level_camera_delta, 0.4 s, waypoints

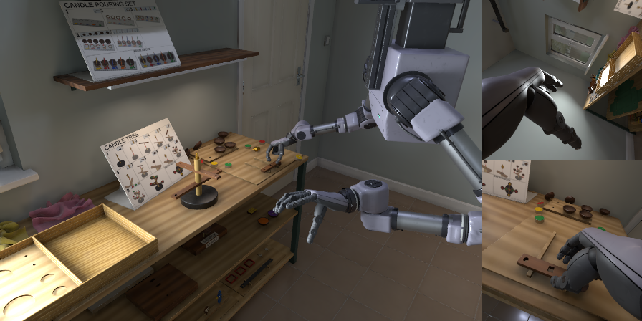R 178 798 1632, -25 92 -30, -77 0 63, 34, tips 15 22 124, 23 72 126, 5 71 125, -11 40 66, -27 38 59. L 145 542 736, -66 61 -43, 74 62 -25, 96, tips 15 12 123, 26 -105 124, 5 -106 125, -16 -106 122, -40 -102 103. Base. Camera 851, 1 44 90, 100 -1 0

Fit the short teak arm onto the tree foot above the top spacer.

R493521491500500500501t500500500i500500499m500500500r500500500l500500500 L500500500500500500500t500500500i500500500m500500500 B500500500
